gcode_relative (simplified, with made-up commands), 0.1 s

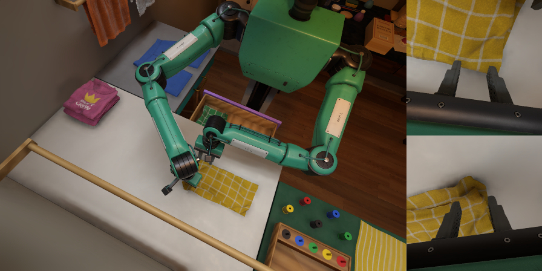R 656 -135 833, -11 2 -99, -12 -99 -1, 40. L 543 -106 834, 18 2 -98, 8 -100 -1, 40. Base. Camera 896 -35 1664, -48 -14 -87, -42 90 9

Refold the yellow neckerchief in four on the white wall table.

T1 G91 G1 X-1.3 Y0.3 Z-1.0 A0.4 B0.2 C1.6 S40.4
T2 G91 G1 X-0.6 Y-5.0 Z-2.0 A0.1 B0.2 C-0.8 S39.8
